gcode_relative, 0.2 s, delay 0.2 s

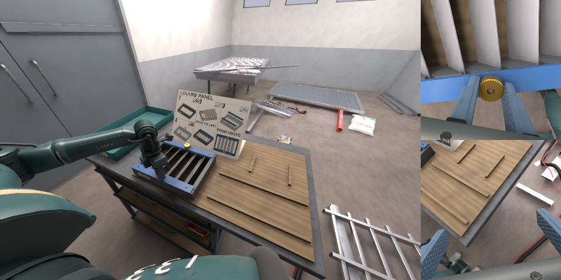R 348 -391 289, 53 48 -70, 64 -77 -5, 110. L 395 341 81, 0 0 -100, -45 -89 0, 29. Base. Camera 112 28 538, 75 26 -61, 32 -95 0

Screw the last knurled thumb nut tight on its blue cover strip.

T2 G91 G1 X0.0 Y-0.1 Z-0.3 A0.0 B0.0 C-23.5 S23.1
